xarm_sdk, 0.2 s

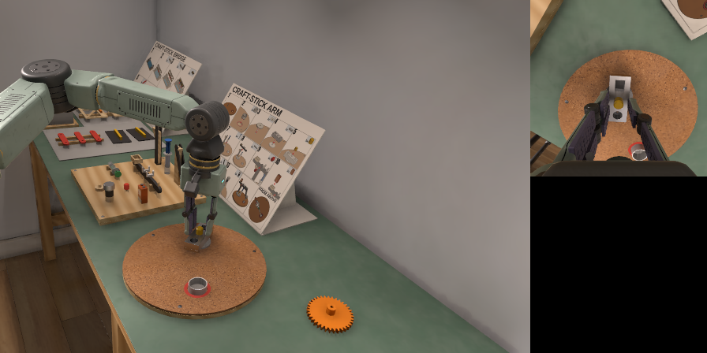R 647 -127 43, 0 0 -100, 44 -90 0, 29. Base. Camera 82 -665 560, 74 51 -44, 61 -78 13
arm.set_servo_cartesian([646.6, -126.9, 43.3, 179.9, 0.2, 26.0])
arm.set_gripper_position(208)
base.move(0.0, 0.0, 0.0)

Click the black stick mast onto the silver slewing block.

arm.set_servo_cartesian([650.1, -119.7, 66.3, 179.9, 0.2, 27.0])
arm.set_gripper_position(237)
base.move(-0.1, 0.0, 0.0)
